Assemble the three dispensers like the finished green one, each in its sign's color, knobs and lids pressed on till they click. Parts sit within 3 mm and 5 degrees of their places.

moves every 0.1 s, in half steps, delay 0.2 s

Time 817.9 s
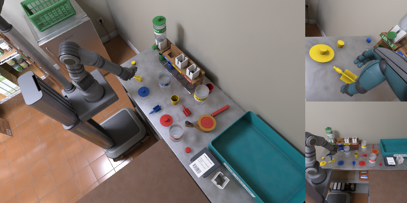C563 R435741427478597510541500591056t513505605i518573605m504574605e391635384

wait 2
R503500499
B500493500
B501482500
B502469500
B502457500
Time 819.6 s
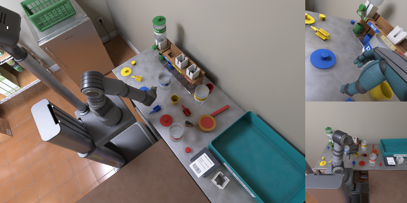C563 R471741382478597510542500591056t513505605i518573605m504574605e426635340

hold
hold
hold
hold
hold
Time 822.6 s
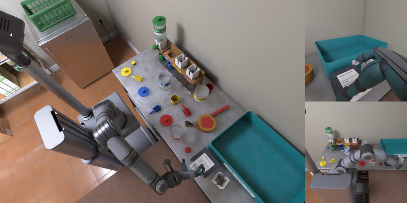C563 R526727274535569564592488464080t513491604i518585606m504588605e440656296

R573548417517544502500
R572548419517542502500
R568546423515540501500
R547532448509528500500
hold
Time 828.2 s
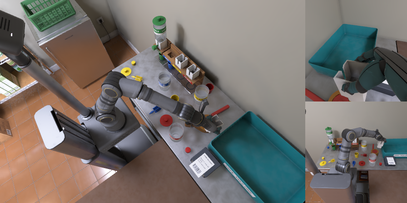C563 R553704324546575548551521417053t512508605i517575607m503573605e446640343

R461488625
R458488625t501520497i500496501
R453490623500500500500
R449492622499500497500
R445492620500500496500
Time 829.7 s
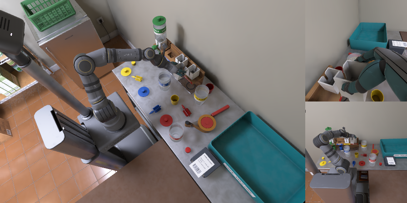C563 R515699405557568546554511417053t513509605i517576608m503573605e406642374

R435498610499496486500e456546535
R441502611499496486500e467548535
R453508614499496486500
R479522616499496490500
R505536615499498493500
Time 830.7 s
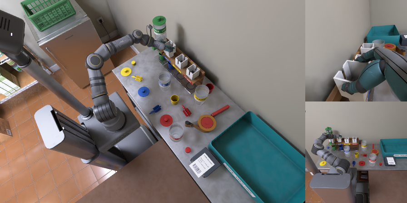C563 R503708457566559547558500418053t513509605i517576608m503573605e402669397

hold
hold
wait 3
R502498496
hold
hold
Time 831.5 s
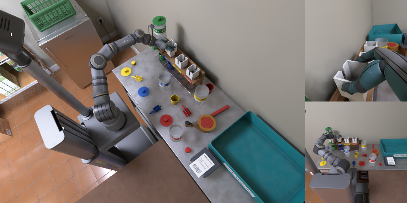C563 R505709459566559547558500419053t513509605i517576608m503573605e405672399

hold
R501506503498500499500
R501512507495498497500
R502516505
R504514502t499519497i499495500m502486498
R503516499501500498500
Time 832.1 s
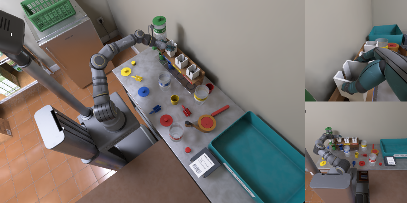C563 R504711460566559547559498419053t513509605i517576608m503573605e405673400

R501520498
R501528498
R503540499
R504548502
R505546503
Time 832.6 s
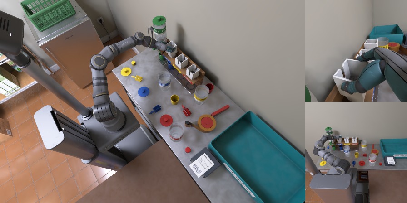C563 R504714459567557547559497419053t515509604i517575607m506574605e405676401

R506524501
hold
hold
hold
R504500497499500506500
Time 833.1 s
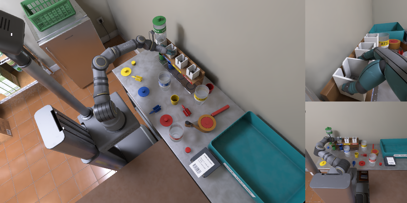C563 R505721460567558547559497419053t513508604i516575607m505573605e405679402

R505502498499502511500
R505508498
R503512499
hold
hold
hold
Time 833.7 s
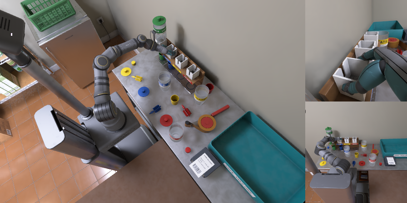C563 R505722460564561546558500419053t512508604i516575607m505573605e407678402

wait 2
Rt500510499i500498500m499493499
Rt499500500i500499500m500499500
Rt500499500i500501500m500501500
Rt500499500i500502500m500502500
Rt500499500i500503500m500502500
R501500498t500498500i500503500m500503500
Rt500487500i500512496m500508500
Rt500485499i501519492m499511500
Rt500489499
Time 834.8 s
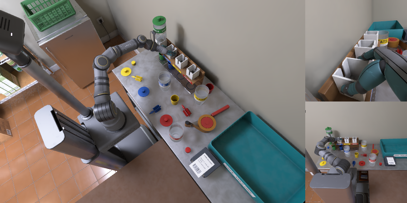C563 R505723460564561546558499419061t513504604i516580607m505577605e407679402

Ri501508496
R493492492i501500501
R477478480i500496503
R456470471496492500500i500495503
R440474467487480499500i500495503
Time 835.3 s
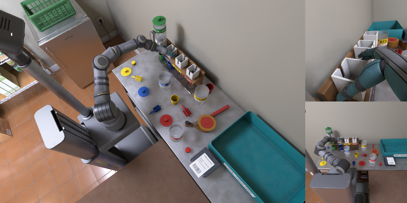C563 R504722459564562546558499419080t513491604i518596601m504587606e407678402

R435492469478468499500i500495502
R438512472471460498500i500495502
R443524480468454496500t500503501i500495502m499495500
R445530484465452497500t500509501i500492501m499489500
R444530485465452497500t500510501i500489501m500489500
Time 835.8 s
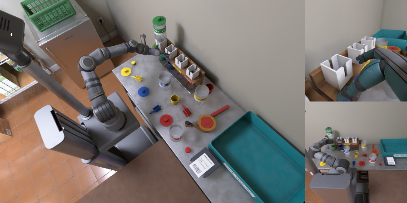C563 R490720453555568549574488434080t513491604i517587605m504587605e392669394

R444530485465452497500t500512500i500490500m500489500
R444530485465452497500t500509499i500492499m500488499
R444530485465452497500t500509499i500492499m500488499
R444530485465452497500t500511500i500490500m500489500
R444530485467452498500t500511500i500489500m500495500
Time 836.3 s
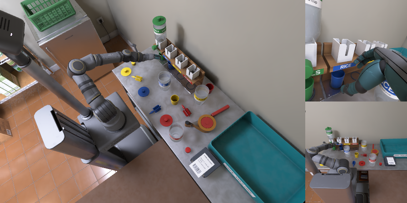C563 R476728449538580547592472473052t513506605i517573606m503569605e381666387

R446530486467452498500t500504500i500495500m500496500
R445530488465450497500t500503500i500496500
R445530488465450497500t500500499m500499500
R443530487464452499500t500507499i500494499m500498500
R443530487464452499500t500499500i500499500m500501500
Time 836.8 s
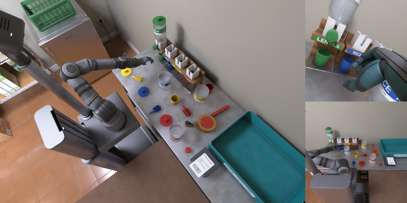C563 R463735446525590535593467519033t513516604i517562605m503561605e375663380

R443532487465452497500t500506500i500495499m500498500
R445532488467452498500t500499500i500502500m500501500
R445532488467452498500
R442530489464450499500t500498500e518472487
R442530489464450499500e525468488
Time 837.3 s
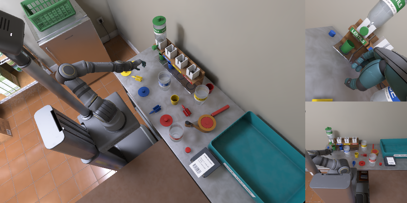C563 R449743442517597517576476560027t513519604i517559605m503560605e374659375

R443532487464452499500e539462492
R443534487465452497500e555454496
R453524490473460499500e556458499
R473512494e538474501
R492502498495492502500e518490501
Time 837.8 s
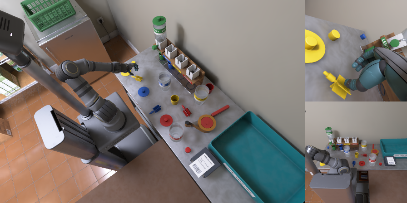C563 R435751439517598495546496588030t513518604i517561605m503561605e381652372

Re507498499
Re503500499
Re502500501
Re500500500
R503500499e500500500
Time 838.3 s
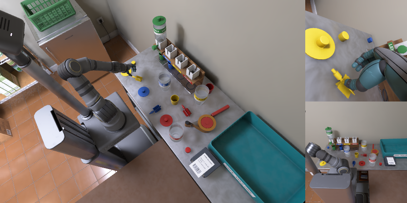C563 R433751439517598492540500591030t513518604i517561605m503561605e386648372

R501516498e465530510
R501542503500502500500e427572524
R500560504501502498500e415598531
R500562504e432596529
R499548502e458568518
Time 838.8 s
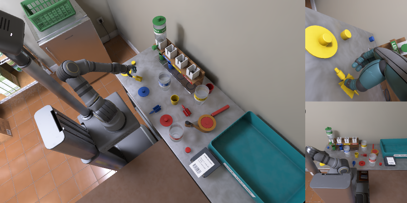C563 R432756439517598492541500591030t513518604i517561605m503561605e380654374

R500526500
hold
hold
Rt500504500i500496500m500496500
hold
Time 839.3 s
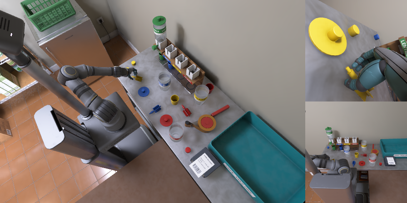C563 R432764439518598492541500591030t513518604i517561605m503561605e371667378

Ri500496500m500496500
Rt500503500i500496500m500496500
Ri500496500m500496500
Rt500503500i500496500m500496500
Rt500503500i500496500m500496500
Ri500496500m500496500
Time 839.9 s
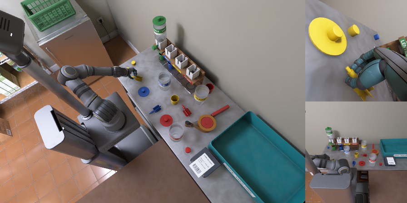C563 R432764439518598492541500591020t513523604i517555605m503555605e371667378

Rt500503500i500496500m500495500
Rt500503500i500496500m500495500
Rt500499500i500495500m500497500
Rt500502499i500499499m500499499
Rt500509498i500496498m500498499
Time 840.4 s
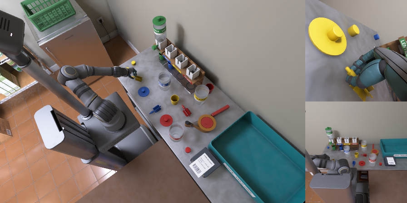C563 R432764439518598492541500591011t513525604i517549605m503549605e371667378

Rt501516495i500494497m500497498
R508482498500498500500i500492497
R519450494500492500500t501514496i500491497m500495498
R541422488500484500500i499491497
R565412481500474500500e537448486
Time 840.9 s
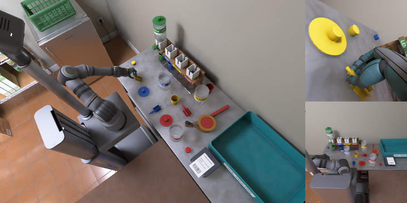C563 R432763439518598492541500591009t513527604i518548605m503549605e371667378

R582410475500466500500e541456495
R591410472500464500500e552458501
R592410473499462502500e562456504
R592410473499462502500e569458504
R592410473500462500500e572462506
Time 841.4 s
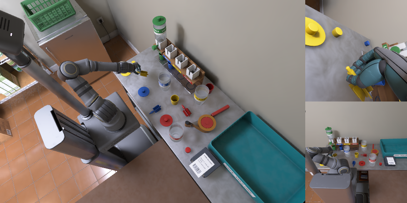C563 R446744435519598496522499598009t513527604i517548605m503549605e380655375

R593410471500464500500e575468505
R595412472500462500500e580476508
R599416474500462500500
R605424480500462500500
R612434487500460500500
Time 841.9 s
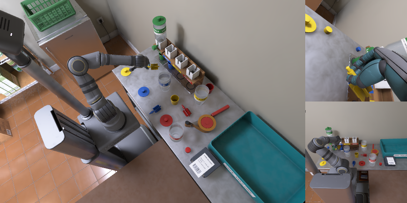C563 R467723430519598502491500600009t513527604i517548605m503549605e397646377

R619450495500460500500
R626466503500462500500
R629482510500462500500
R632494513503464499500
R608500511503470499500
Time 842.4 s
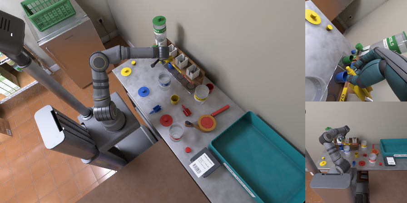C563 R493709428517598507460500592009t513527604i517548605m503549605e423650383

R562502504
R522498501
hold
hold
hold
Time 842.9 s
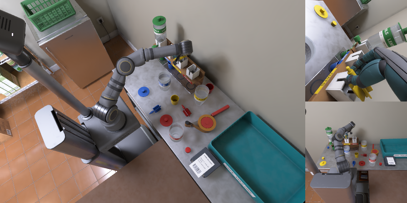C563 R512709430515598511443500582009t513527604i517548605m503549605e447663384

R500512500505496496500
R499526502507492492500
R499536502504492493500
R499538502
R500540500
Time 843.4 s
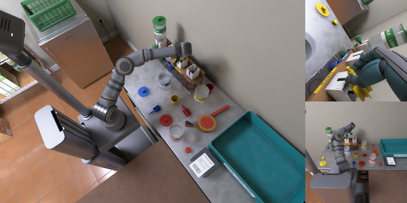C563 R512712431518597514441500580009t513527604i517548605m503549605e447663384

R500540500
R501542498
R501544498
R501540498
R501532498e499514511
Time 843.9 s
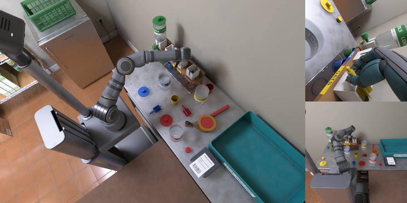C563 R512721431519597514440500580009t513527604i517548605m503549605e447665386

R501520498
hold
hold
hold
Rt500510497i500493497m501496498
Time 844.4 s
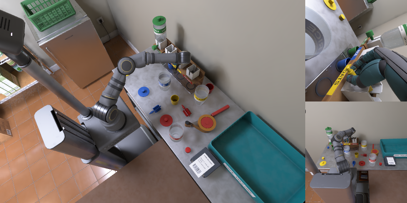C563 R512727431519597514440500580009t513527604i517548605m503549605e447667388

Rt500503499i500498499m500499499
Rt500499500i500501500m500501500
Rt500499500i500501500
Rt500498500i500502500m500502500
Rt500498500i500502500m500503500
Rt500495500i500507500m500507500
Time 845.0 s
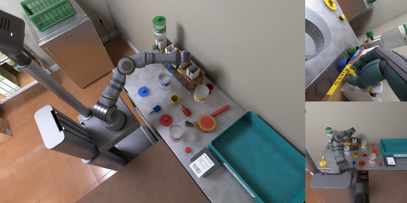C563 R512727431519597514440500580012t513525604i517550605m503550605e447667388

Rt500496500
Rt500498500
hold
R499494497t500499500i500503500m500503500
R497474494500502500500t500497500i500504500m500504500
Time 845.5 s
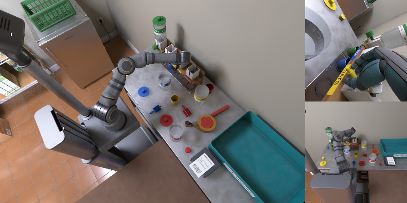C563 R512727431519597514440500580023t513521604i517557605m503557605e447667388

R494456483502508501500
R499466461502526501500
R507492438501544503500
R512514424499554502500
R513522423499558502500
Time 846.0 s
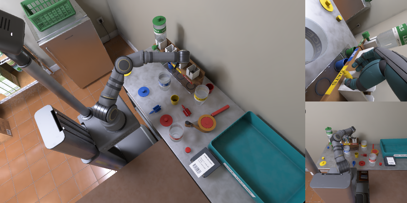C563 R512722428520597514445499583030t513518604i517561605m503561605e444663387

R513524423499558502500
R514526425501558503500e473484499
R514528425499558502500e477490501
R515532426499558502500e479494505
R514536428499560502500
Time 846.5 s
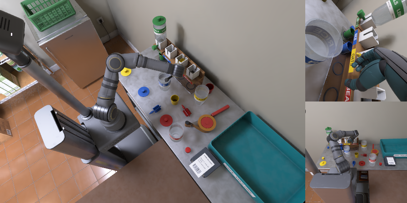C563 R515726410522597504487498599030t513518604i517561605m503561605e437656385

R514538430499560502500
R513540432499558502500
R514542433499558502500
R514544433499558502500
R513546434499558502500e503520515
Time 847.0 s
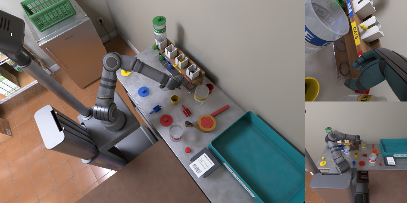C563 R518734393520598494534499594030t513518604i517561605m503561605e433655386

R513546434499558502500e506526517
R515548435502558501500e509526516
R515548435500558500500e513528514
R513546439499556502500e516526513
R509530459499538502500e511518509
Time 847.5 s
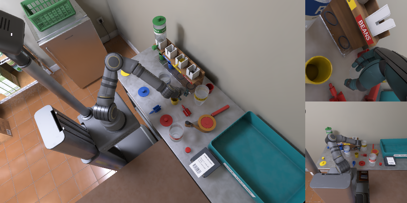C563 R521745378513598486573499569030t513518604i517561605m503561605e434660389

R504512480e504508505
hold
hold
hold
hold
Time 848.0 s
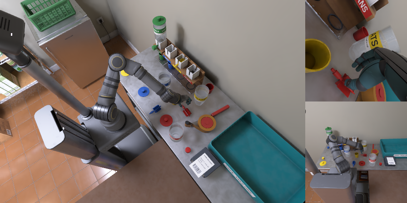C563 R522751369509598483588500547030t513518604i517561605m503561605e437663391

hold
R502500501
R501502503
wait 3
R499526502
R500552504
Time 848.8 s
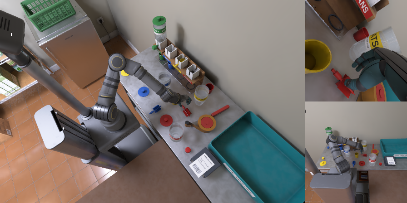C563 R522752370509598483588500548030t513518604i517561605m503561605e436664391

R499566506
R498558504t500503500i500498500m500497500e513546518
R499538502t500505500i500495500m500495500
Rm500495500
Rt500504500i500495500m500495500
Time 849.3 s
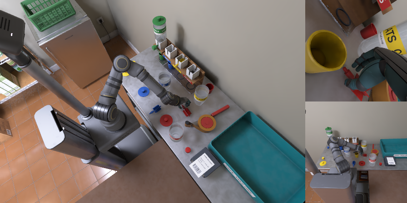C563 R522763371509598483588500547028t513519604i517560605m503560605e439670394

Rt500504500i500495500m500494500
Ri500495500m500494500
Rt500503500i500495500m500494500
Rt500504500i500495500m500494500
Rt500502500i500495500m500499499
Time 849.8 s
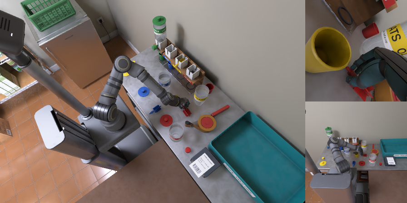C563 R522764371509598483588500548014t513525604i517552605m503551606e440672394

Rt500499500
Rt500506498i500497498m501497498
Rt501513496i500494497m501494498
R500494500t502517494i500492496m501494498
R499464502500492500500t502516495
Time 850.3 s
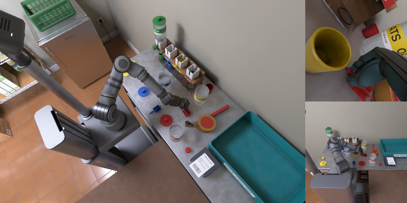C563 R522764371509598483588500548010t513525604i518548605m503549605e440672394

R497430505500482500500t501515495i499492497m500494498
R491404511500464500500e478436474
R487396516500450500500e478438470
R487392520500440500500e480442466
R488392518500438500500e487446461
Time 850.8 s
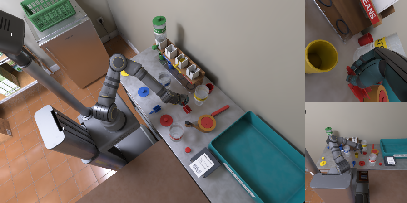C563 R521751373512598485580500560009t513527604i517549605m504548605e437665391

R488392518502436501500e490452460
R488394518502436501500e493458462
R490396522500436500500
R494400527500436500500
R499412531499438502500
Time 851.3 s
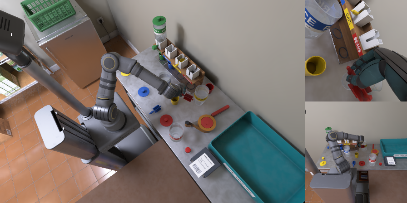C563 R518726378518598493541499591009t513527604i517549605m503548605e434653383

R505424537499438502500
R512440548500438500500
R520456559502436501500
R532478570502436501500
R542498580500438500500
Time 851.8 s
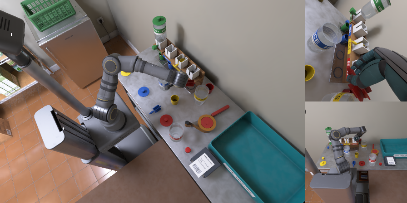C563 R518708387519598501492500600009t513527604i517549605m503548605e438649377

R549510589500440500500
R548516588503442499500
R533512560503460499500t501514496m500493497
R516508529503480499500
hold
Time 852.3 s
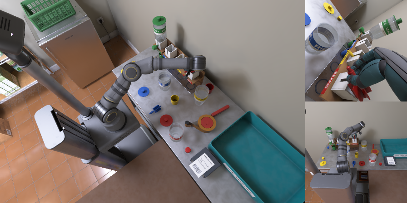C563 R528708406516598509446500584009t513527604i517549605m503548605e457663375

hold
hold
R498510499508490490500
R498524499511482483500
R498534499510482485500
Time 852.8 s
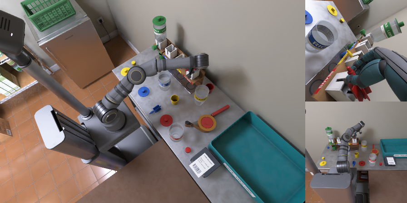C563 R529709408516598511442500582008t513527604i517549605m503548605e462668373

R498538499
R500540500
R500540500
R500542500
R498542499
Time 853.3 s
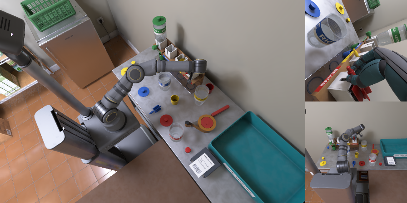C563 R528717408522596518435500576008t513527604i517549605m503548605e460667375

R500540500
R501532498
R501520498
hold
Rt500514495i500493497m501493496
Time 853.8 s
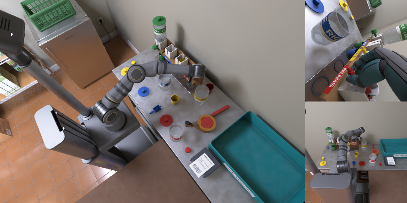C563 R528726408522596518435500576008t513527604i517549605m503548605e460670377

hold
hold
Rt500507498i500496499m500496498
Rt500500501i499500500m499500500
Rt500499500i500501500m500501500
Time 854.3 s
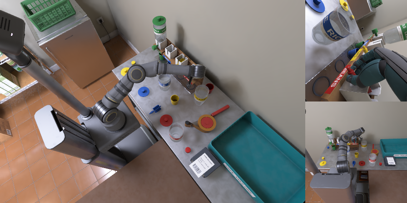C563 R528727408522596518435500576008t513527604i518549605m504548605e461670377

Rt500499500i500502500m500502500
Rt500499499i500502500m500502500
Rt500498500i500503500m500503500
Rt500495500i500506500m500508500
Rt500497500
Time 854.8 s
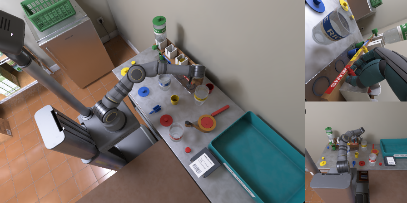C563 R528727408522596518435500576013t513524604i517551605m503550605e461670377

hold
hold
R496486495t500497500i500504500m500504500
R489462491
R468458475500502500500e466464511
